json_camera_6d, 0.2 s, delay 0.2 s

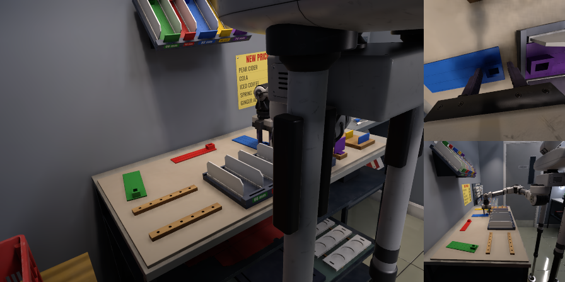R 229 14 1182, 9 93 36, 57 24 -78, 55. Base. Camera 484, -9 -93 -36
{"arm": {"position": [0.229, 0.014, 1.182], "rotation": [0.813, -0.275, 0.513, 0.575, 0.243, -0.781], "gripper": 0.055}, "base": [0.000, 0.000, 0.000]}

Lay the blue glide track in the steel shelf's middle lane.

{"arm": {"position": [0.229, 0.014, 1.182], "rotation": [0.813, -0.276, 0.512, 0.575, 0.252, -0.778], "gripper": 0.015}, "base": [0.000, 0.000, 0.000]}
